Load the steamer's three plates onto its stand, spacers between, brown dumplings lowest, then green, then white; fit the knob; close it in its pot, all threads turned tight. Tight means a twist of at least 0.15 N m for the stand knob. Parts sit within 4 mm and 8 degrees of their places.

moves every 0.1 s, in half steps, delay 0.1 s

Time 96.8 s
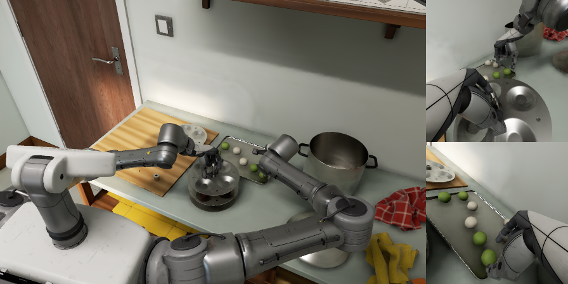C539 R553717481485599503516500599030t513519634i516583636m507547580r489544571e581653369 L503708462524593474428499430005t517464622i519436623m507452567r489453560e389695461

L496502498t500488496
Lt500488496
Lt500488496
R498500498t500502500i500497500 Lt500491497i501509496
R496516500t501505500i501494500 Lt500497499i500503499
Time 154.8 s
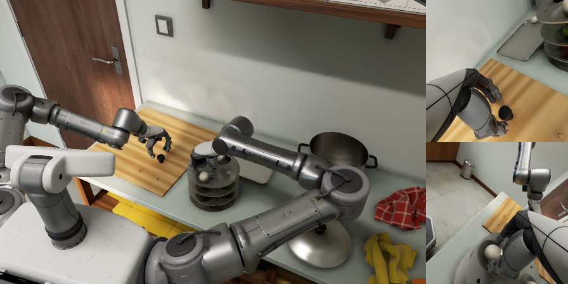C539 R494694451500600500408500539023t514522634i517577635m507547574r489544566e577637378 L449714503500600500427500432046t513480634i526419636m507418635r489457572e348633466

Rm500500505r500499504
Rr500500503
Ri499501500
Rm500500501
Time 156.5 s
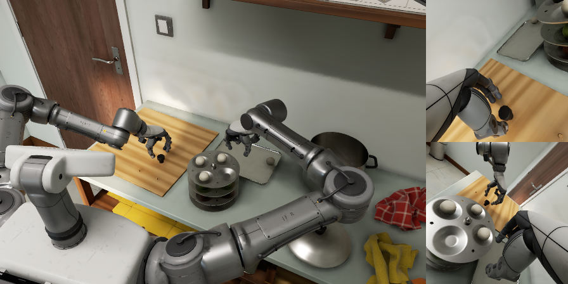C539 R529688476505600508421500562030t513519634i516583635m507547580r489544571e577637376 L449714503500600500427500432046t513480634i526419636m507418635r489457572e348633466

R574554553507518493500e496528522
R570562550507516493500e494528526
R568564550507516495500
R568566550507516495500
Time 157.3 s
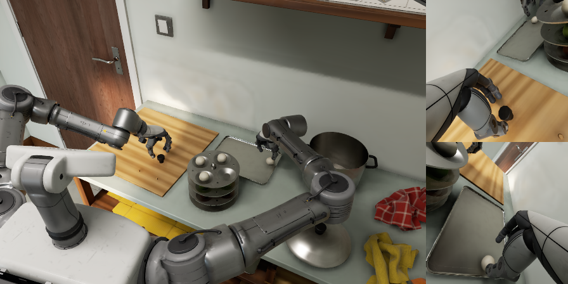C539 R559714498514598511437500578030t513519634i516583635m507547580r489544571e574651387 L449714503500600500427500432046t513480634i526419636m507418635r489457572e348633466

R521522514504506496500
hold
R498500500
hold
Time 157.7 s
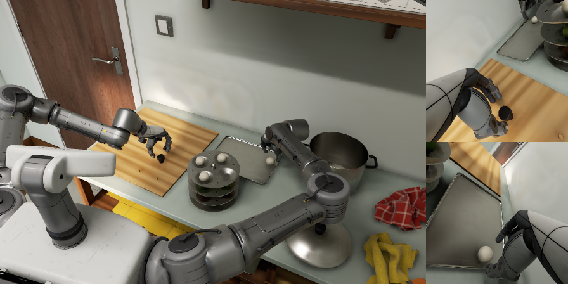C539 R562717500516598512439500579030t513519634i516583635m507547580r489544571e574653388 L449714503500600500427500432046t513480634i526419636m507418635r489457572e348633466

hold
R498498498
hold
hold
R496496498
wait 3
R498516498t500503500i500497500 L498516498
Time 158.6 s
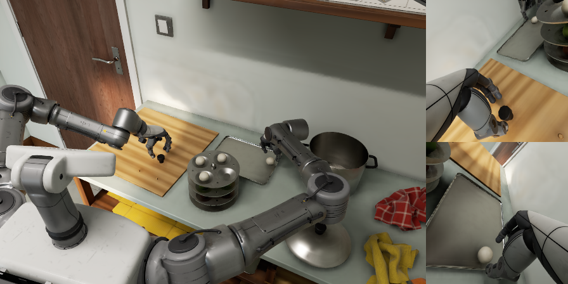C539 R562717500516598512439500579030t513519634i516583635m507547580r489544571e574653388 L449714503500600500427500432046t513480634i526419636m507418635r489457572e348633466

R496532498t501505500i501495500 L498532498
R496532498e495514510 L498532500
R496518498t501504500i500495500 L500522500e504514504
R498504498t501504500i500496500
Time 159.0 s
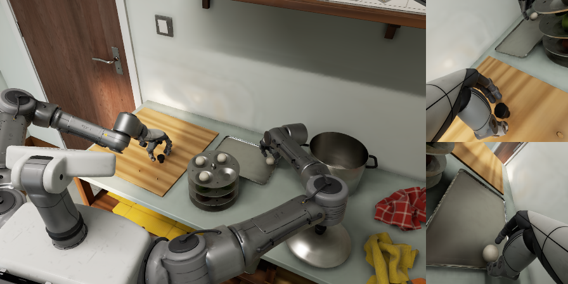C539 R561723500516598512439500579023t514523634i517578635m507547580r489544571e573655388 L449720503500600500427500432046t513480634i526419636m507418635r489457572e348638467

R498498498i500496500 L498500496
Rt501504500i500496500
Rt501504500i500496500
Rt501504500i500496500
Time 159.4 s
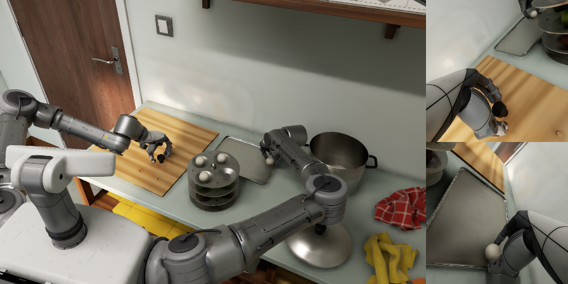C539 R561723500516598512439500579017t515527634i517574635m507547580r489544571e573655389 L449721503500600500427500432046t513480634i526419636m507418635r489457572e348638467

R496492498t500502499i500498499
R496482498t500503499i500496499m500500497r500500498
R494468495500498500500t500505499i500495499r500500497
R482450480500492500500t500505499m500500496r500500497
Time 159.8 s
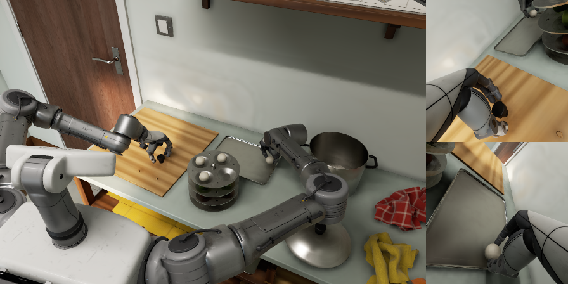C539 R561720499516598512439500579015t515528634i516572635m507547578r489544569e573653388 L449721503500600500427500432046t513480634i526419636m507418635r489457572e348638467

R463434465500486500500t500505499m500500497r500500497
R448426449500480500500t500505499m500500497r500501498
R441422441500474500500t500504499r500501498
R439422438498472500500
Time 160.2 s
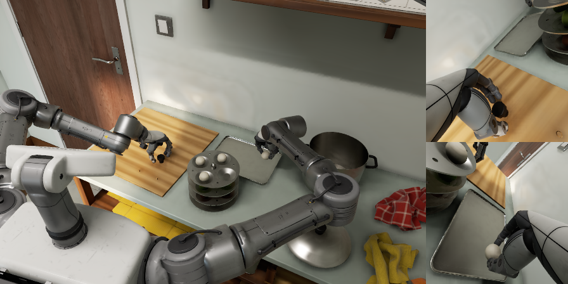C539 R552706490515598515428500570015t515529634i516572635m507547575r489545566e577646380 L449721503500600500427500432046t513480634i526419636m507418635r489457572e348638467

R435422438498472500500
R431428436498472502500
R430436432498470502500
R424456427498468502500e504474474
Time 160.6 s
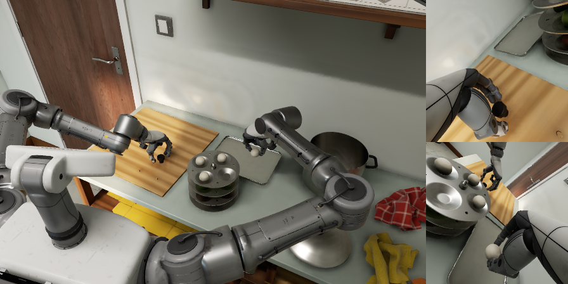C539 R538691477512598518415500553014t515529634i516572635m507547574r489545566e579639372 L449721503500600500427500432046t513480634i526419636m507418635r489457572e348638467

R419478423498466502500
R417492418498464502500t500504500
R419498421498464502500t499504500
R432510434498470502500t499504499
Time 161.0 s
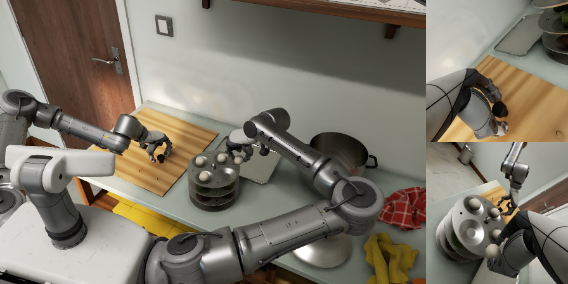C539 R521688460507598520405500531014t515529634i516572635m507547574r489545566e580636366 L449721503500600500427500432046t513480634i526419636m507418635r489457572e349638467

R446520449498476502500t499504499i501495499
R468524471t499504499
R487524489t499504499e499506506
R498516496498498500500t499504499
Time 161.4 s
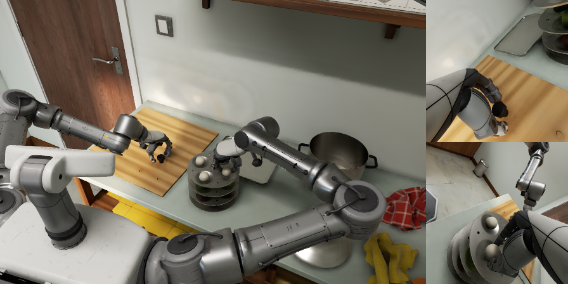C539 R514693454504598520402500520014t515529634i517571635m507547574r489545566e581638366 L449721503500600500427500432046t513480634i526419636m507418635r489457572e349638467

Rt499504499m500500499
R498496498500500500500t499504499
Rt499504499
Rt499504499
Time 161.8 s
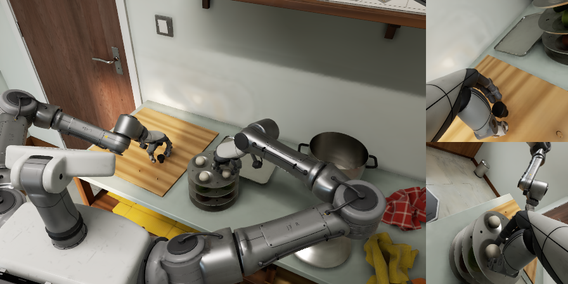C539 R514694453504598520402500520013t515529634i517571635m507547573r489545566e580637366 L449721503500600500427500432046t513480634i526419636m507418635r489457572e349638467

R498498500t499504499
R498496502t499504499
R496496502t499504499
R496498502t499504499
Rt499504499
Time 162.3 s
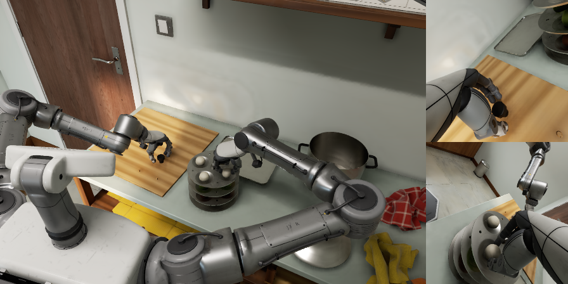C539 R514693454504598519402500520013t515529634i517571635m507547573r489545566e580637367 L449721503500600500427500432046t513480634i526419636m507418635r489457572e349638467

Rt499504499
Rt499504499
Rt499504499
Rt499503500i500497500 Lt500498500i500503500m500502500
Rt500501500i500499500 Lt501495500i500506500m500505500
Rt500499500i500501500 Li500506500m500505500
Lt501496500i500506500m500505500
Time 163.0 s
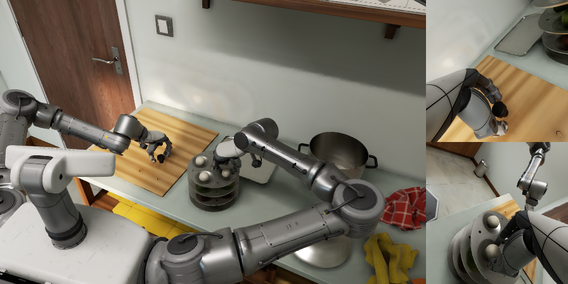C539 R514694454504598520402500520014t515529634i517571636m507547573r489545566e580638367 L449721503500600500427500432039t514477634i526423636m507421635r489457572e349638467

R498496498t500499500i500501500 Lt501496500i500506500m500505500
Rt500499500i500501500 Lt501496500i500506500m500505500
Rt499497500i500503500 Lt501496500i500506500m500505500
Rt499494500i500507500m500500502r500500502 Lt501496500i500502500m500505500
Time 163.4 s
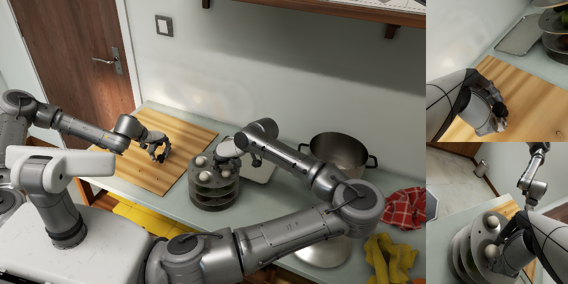C539 R514693454504598520402500520016t515527634i517572636m507547573r489545566e580637367 L449721503500600500427500432029t515473634i526429636m507427635r489457572e349638467

Rt499492500i500509500r500499504 Lt500501500m500505500
Rm499500505r500499504 Lt500496499i499505499m500502499r500500499
Rm499500505r500499503 Lt501491498i499507498m500503498r500500497
Rr500500502 Lt501489498i499507498m500504498
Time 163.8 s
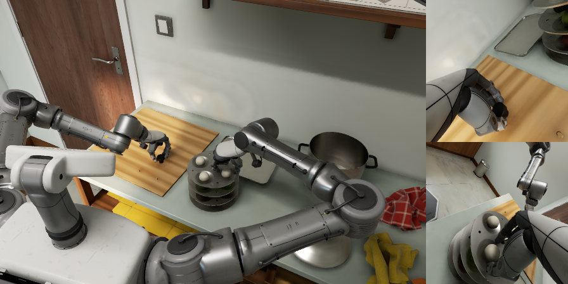C539 R514693454504598520402500520028t513520634i517582636m507547577r489544569e580637367 L449721503500600500427500432026t515472634i526431636m507430636r489457571e349638467

Lt501491498m500503498r500500497
Rr500500501 Lt500492498r500500497
R498496498 Lt500492498r500500497
R498486498 Lt500492498r500500497
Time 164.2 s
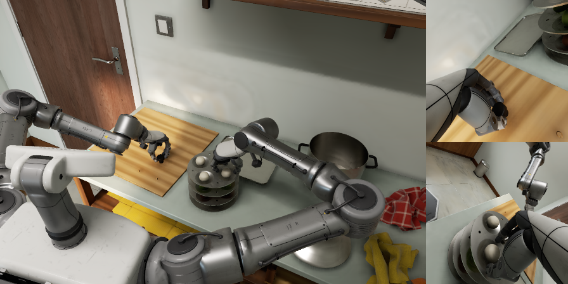C539 R514693454504598520402500520029t513519634i517582636m506547580r489544571e580637367 L449721503500600500427500432025t515471634i526431636m507429635r489457567e349638467

R502472500m500500501
R521464508498508500500 Lt500491498r500499497
R545464516496516502500
R570470526494522501500i499500500 Lt500491498m500504499r500499497
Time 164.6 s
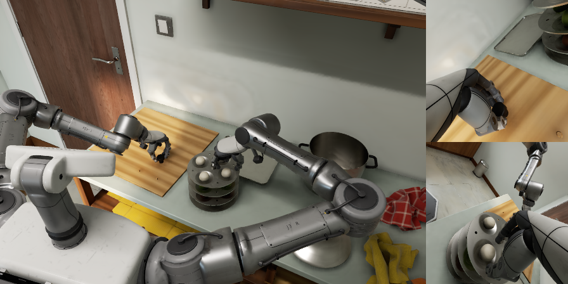C539 R516689455505598519402500522029t513519634i517582636m506547580r489544571e580636366 L449721503500600500427500432025t515471634i526431636m507429635r489456564e349638467

R585474534492526503500 Lt500491498r500499498
R591476538492528503500 Lt500490498r500499498
R591476538492530503500e497496514 Lt500490498i499507498r500499499
R591476538492530501500e494492520 L498490498t500490498r500498499
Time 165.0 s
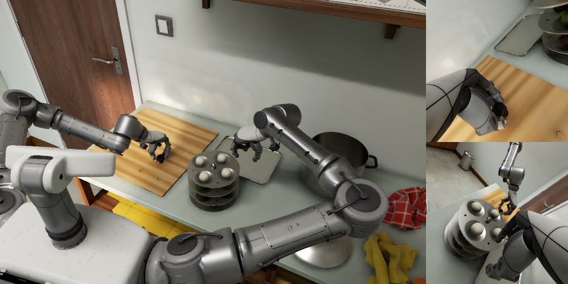C539 R536683463504599512409499542029t513519634i516582636m506547580r489544571e580635365 L449721503500600500427500432025t515471634i526431636m507430635r489455561e349638467

R591476538492528501500 L498478498t500490498
R593476538494528503500 L503462494t500490498
R591474538494530503500 L511450487500498500500t500490498
R587476536494528503500 L528434476500496500500t500490498
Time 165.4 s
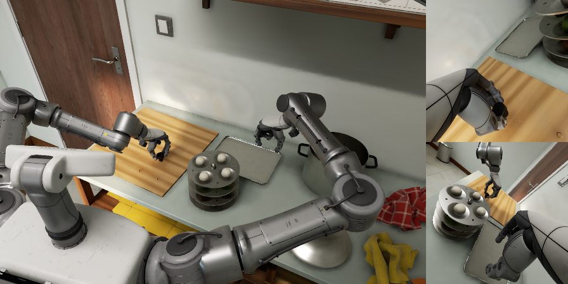C539 R555678471503600505420499560029t513519634i516582636m506547580r489544571e579634370 L450715502500600500427500432025t515471634i526431636m507430635r489453560e349633466

R580478531494526503500 L541426466500496500500t500490497
R562484524496520502500 L548420460500496500500t500489497e543444496
R541488516498514500500e490496527 L550416458500496500500t501488497i499507498m499505499
R517492508 L550416458500494500500t501488497
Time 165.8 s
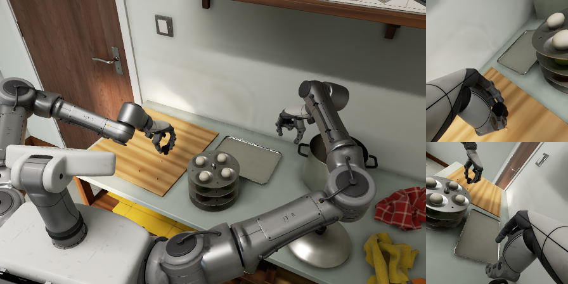C539 R571674477500600500431500573029t513519634i516582636m506547580r489544571e577634376 L459700495500600500429500430025t515471634i526431636m507430635r489453560e356622465

L552418456500494500500t501488497
L556428453500496500500t501488497
L565438448500494500500t500488497
L573460442500494500500t500488497e579468493
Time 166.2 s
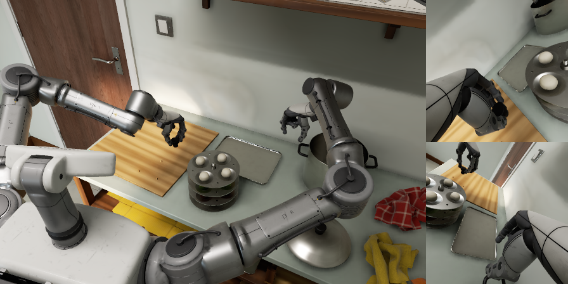C539 R572674478500600500432500574029t513519634i516582636m506547580r489544571e577634376 L471684486500600500432500427024t515471634i526431636m506430635r489453560e367612463

L578480441500494500500t500488497e589478494
L573498442500494500500t500488497e589494496
L567508446500492500500t500488497e583502495
L550512458t500488497e567508496
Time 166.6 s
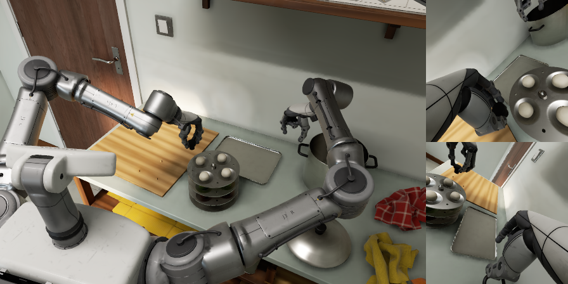C539 R573674478500600500432500574029t513519634i516582636m506547580r489544571e577634376 L488681474499600500436500423024t515471634i526431636m506430635r489453560e386608462

L533508471500496498500t500488497e544508498
L513504485t500488497m500505498
L503500494t500488497
Lt500488497
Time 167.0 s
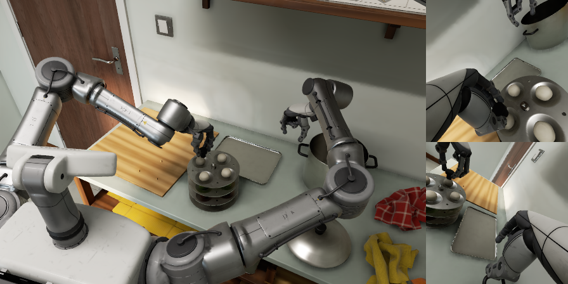C539 R573674478500600500432500574029t513519634i516582636m506547580r489544571e577633376 L494682469500600500438500422024t515471634i526431636m506430635r489453560e391609461

Lt500488497
Lt500492499i499506499m500503499
Rt499497501i501505501m500500504 Lt500492499
Rt498488502i503512502m499504522 Lt500492498
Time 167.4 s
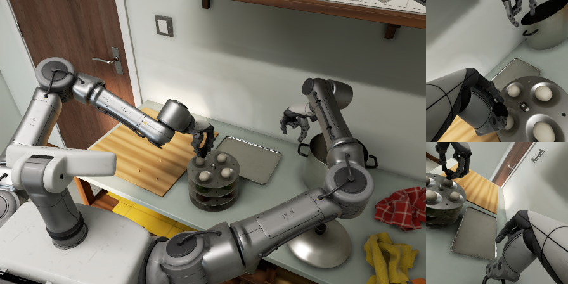C539 R573674478500600500432500574031t513518634i516584636m506547581r489544571e577633376 L494682469500600500438500422025t515472634i526432636m507430635r489453560e391609461

Rt496479501i506521501m498528546 Lt500491498i499505498m500502499
Rt496476498i505523498m499555548 Lt500491498
Ri506516498m501558530 Lt500491498
Ri504509498m502537508 Lt500491498
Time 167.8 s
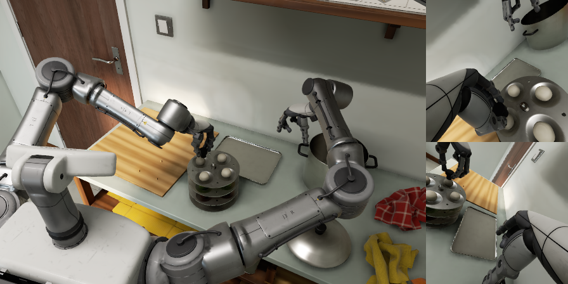C539 R572674478500600500432500574093t509493634i523609636m505595635r489544571e577633376 L494682469500600500438500422025t515472634i526431636m507430635r489453560e391609461

Rm502517500 Lt500491498m500503499
Lt500491498
Rt500499500m500504500 L500498496t500491498
L513500485t500491498
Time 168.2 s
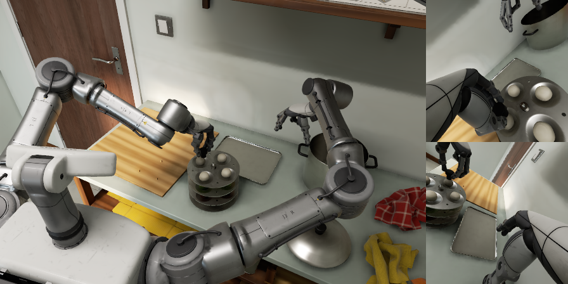C539 R572674478500600500432500574103t509491633i525613635m507612635r489544571e577633376 L494683469500600500438500422025t515472634i526431636m507430635r489453560e391609461

L528500474t500491498
L537500469t500491498
L535500471500500500500t500491498
L522504480t500491498
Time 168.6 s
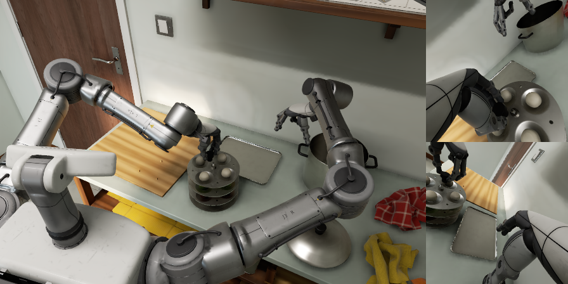C539 R573674478500600500432500574103t509490633i525613635m507613635r489544571e577633376 L501683464500600500438500422025t515472634i526431636m507430635r489453560e397609460

L507508491t500490498
L498510498t500490498
L496510500t500490498i499506499
Lt499490498
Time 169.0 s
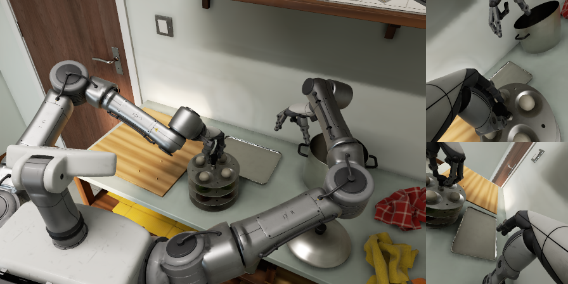C539 R572674478500600500432500574103t509490633i525613635m507613635r489544571e577633376 L503685462500600500438500422025t515471634i526431636m507430635r489453560e401611460

Lt499490498
L498498498t499490498
Lt499490498
Lt499490498
L496500498t500486496i498509497m500506498
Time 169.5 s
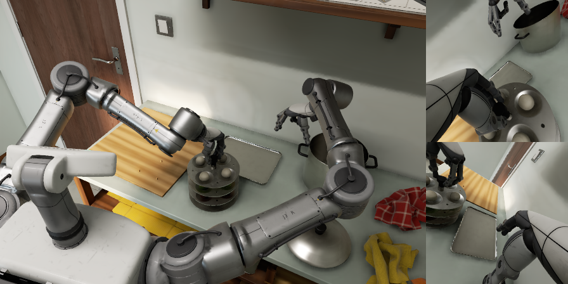C539 R573674478500600500432500574103t509490633i525613635m507613635r489544571e577633376 L503686462500600500438500422025t515471634i526431636m507430635r489453560e401611460

L496504498500502500500t500485496e504502498
L498504498500510500500t500483495i498511497m500508497e498504502
L498500498500524500500t500483495e485510509
L498500498500548500500t500481495i498512497m500509497
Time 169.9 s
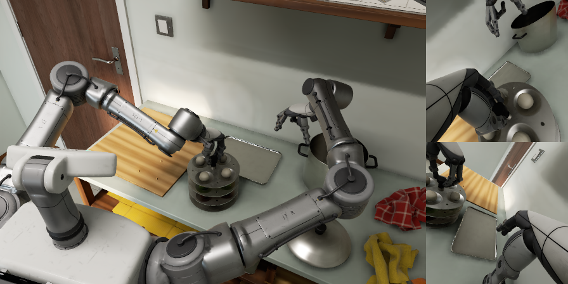C539 R573674478500600500432500574103t509490633i525613635m507613635r489544571e577634376 L503686462500600500431500427024t515471634i526431636m507430635r489453560e400612461

L498500498500576500500t500481495e458520518
L496500500500588498500t500480494i498512496
L496500500500588498500t500479494i498513496m500510497
L496500500498584498500t500479494
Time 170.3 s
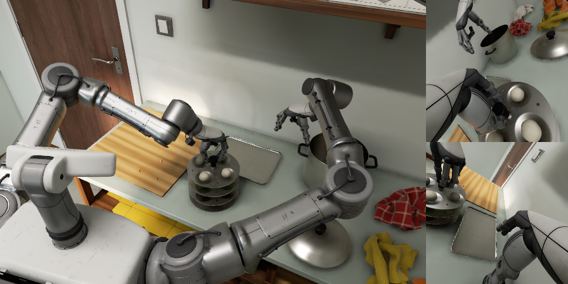C539 R572674478500600500432500574103t509490633i525613635m507613635r489544571e577634376 L503686462499600500402499478024t515471634i526432636m507430635r489453560e392614464

L498500500498582500500t500479494
L498500500500584500500t500479494m499509496
L498500500500592500500t500479494
L498500500498598500500t500479494i498512496
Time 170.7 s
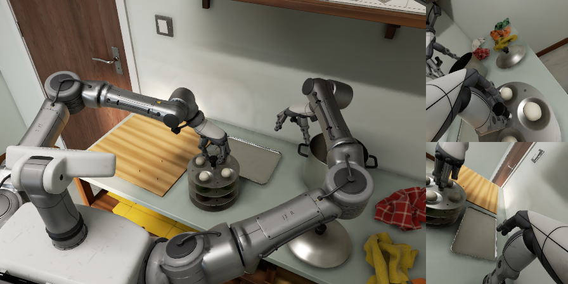C539 R572674478500600500432500574103t509490633i525613635m507613635r489544571e577634376 L503686462500600501408499540023t515471634i526432636m507431635r489453560e394627467

L498500500498600500500t500479494e579576495
L498500498498600500500t500479494
L498500498500600500500t500479494
L498500498500596502500t500479494e619516450
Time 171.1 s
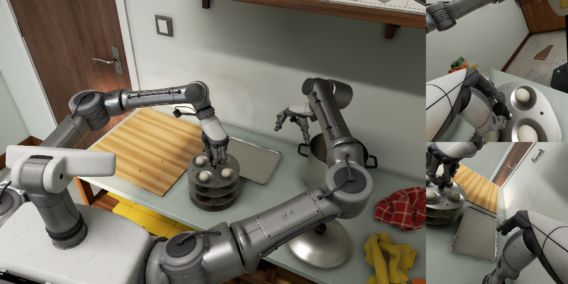C539 R572674478500600500432500574103t509490633i525613635m507613635r489544571e577634376 L503686462501600500458500591023t515471634i526432636m507431635r489453560e412640465

L498500498500586502500t500479494
L498498496500566502500t500479494
L498500496500536502500t500479494
Lt500479494
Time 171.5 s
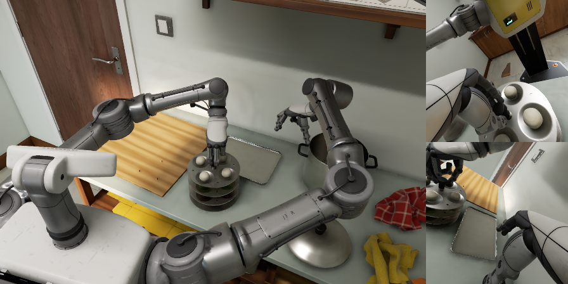C539 R573674478500600500432500574103t509490633i525613635m507613635r489544571e577634376 L503686462501600499504501600023t515471634i526432636m507431635r489453560e427640456

L496498496t500479494
Lt500479494
Lt500487497i499508498m500505498
Lt500498500i500501500m500501500
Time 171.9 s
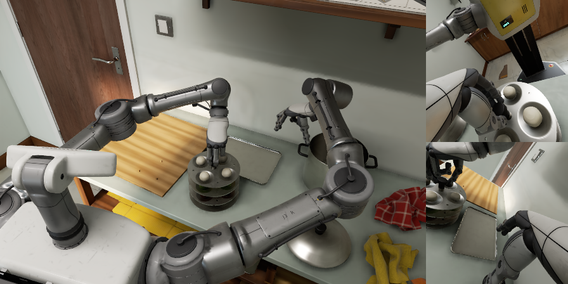C539 R572674478500600500432500574103t509490633i525613635m507613635r489544571e577634376 L503686462500600500504500600024t515471634i526432636m507431635r489453560e428640456

L498500496500492500500t500501500i500499500m500499500
L496500498500478500500
L496500498500456500500i500499500m500499500
L496498500500426500500t500500499i500499500m500498500e422494541
